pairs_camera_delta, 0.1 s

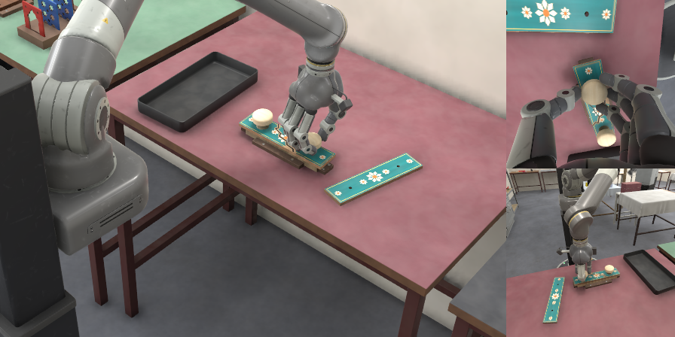R 133 -70 1870, -3 78 63, -84 32 -44, 42, tips 0 -27 174, 30 23 175, 0 38 179, -30 22 175. Base. Camera 1988, 3 -78 -63

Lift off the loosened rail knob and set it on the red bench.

position x=-2 y=+0 z=+0 rotation rx=+0.9 ry=-21.3 rz=-17.3 grip=-15 thumb thumb_x=+0 thumb_y=+9 thumb_z=-2 index index_x=+0 index_y=-1 index_z=+1 middle middle_x=+0 middle_y=-17 middle_z=-2 ring ring_x=+0 ring_y=+0 ring_z=+1 | base forward=+0 left=+0 turn_left=+0.0
